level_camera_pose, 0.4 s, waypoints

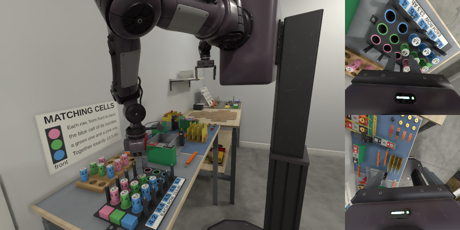R 230 2 1110, 0 100 0, 100 0 -2, 110. L -137 307 516, 0 100 0, 20 0 -98, 35. Base. Camera 407, -1 22 98, 100 5 0
R557501527500600500600500498110 L466577379500600500520500402035 B500500500

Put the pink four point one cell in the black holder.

R557501528500600500600500498110 L455572389500600500572500431035
